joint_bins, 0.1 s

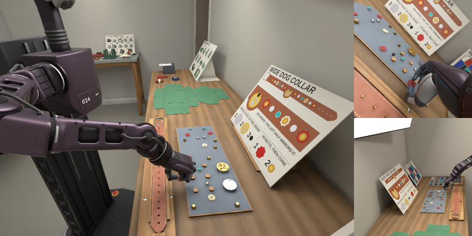R joints 101 52 -122 106 65 -34 41, 529 -171 921, 0 0 -100, 89 46 0, 8, tips 15 24 91, 15 53 92, 5 37 58, -8 35 51, -18 34 46. Torso joints 671. Camera 642 -545 1339, -26 84 -48, 96 28 -4

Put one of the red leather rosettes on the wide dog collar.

126 140 130 133 140 129 100 16 128 128 128 128 128 128 128 128 128 128 128 128 128 128 128 130
